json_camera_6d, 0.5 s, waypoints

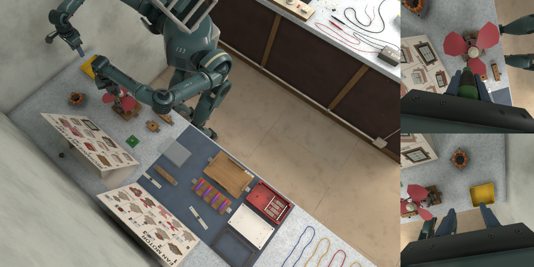R -602 -405 1405, 0 40 91, -76 -59 26, 56. L -408 -200 1367, 1 40 92, 96 -25 10, 29. Base. Camera 1422, 0 -40 -92
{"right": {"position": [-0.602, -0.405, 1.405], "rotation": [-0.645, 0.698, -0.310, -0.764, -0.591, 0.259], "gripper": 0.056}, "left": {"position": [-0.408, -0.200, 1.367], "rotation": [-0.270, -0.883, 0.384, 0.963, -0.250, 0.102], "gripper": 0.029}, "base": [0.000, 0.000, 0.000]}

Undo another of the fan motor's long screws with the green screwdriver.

{"right": {"position": [-0.602, -0.405, 1.405], "rotation": [-0.645, 0.698, -0.309, -0.764, -0.591, 0.259], "gripper": 0.056}, "left": {"position": [-0.409, -0.197, 1.368], "rotation": [-0.995, -0.092, 0.047, 0.103, -0.914, 0.393], "gripper": 0.001}, "base": [0.000, 0.000, 0.000]}
